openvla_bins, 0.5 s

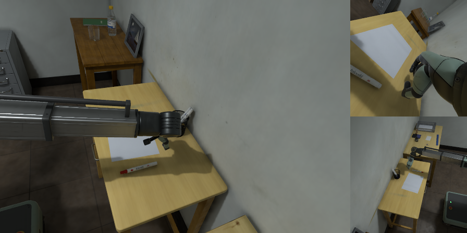R -49 103 880, 12 70 71, -39 -62 68, 18, tips 17 24 107, 17 70 108, 6 43 74, -10 41 66. Camera 731, 13 -76 -64

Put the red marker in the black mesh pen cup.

113 167 124 114 100 153 47 128 128 128 128 128 128 128 128 128 128 128 128
